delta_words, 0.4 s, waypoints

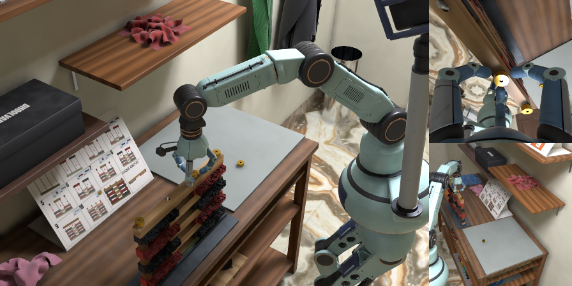R -68 1003 1140, 0 100 0, 15 0 99, 38, tips 0 -26 133, 24 14 133, -23 13 132. Base. Camera 1289, 0 61 79, 100 1 0

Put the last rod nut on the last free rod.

R right 22 up 45 away 38 ccw 7 open 1t500499500i500500500m500500500 B500500500
